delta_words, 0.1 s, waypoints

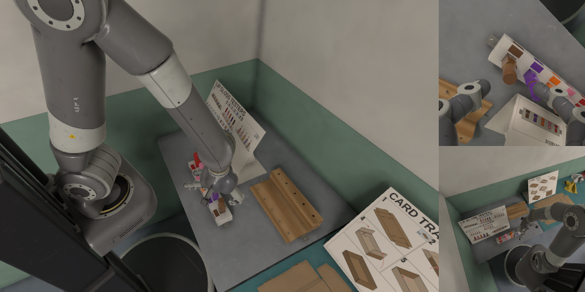R -17 693 435, 1 99 13, -87 -6 49, 59, tips 0 -42 175, 30 123 159, 0 40 178, -30 121 160. Base. Camera 831, -2 72 70, 100 3 0

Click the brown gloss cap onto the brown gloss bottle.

R left 10 up 50 away 40 tipnear 2 cw 10 tipleft 2 open 1t500499500i500502498m500500500r500502498 B500500500
